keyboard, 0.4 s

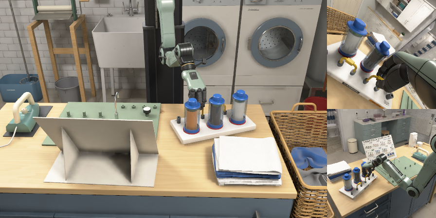R 142 761 1313, -1 99 -11, 31 -11 -95, 8, tips 19 42 149, 31 69 150, 8 69 150, -13 51 68. Camera 1725, -1 51 86, 100 2 0

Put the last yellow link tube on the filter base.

> f2 x8
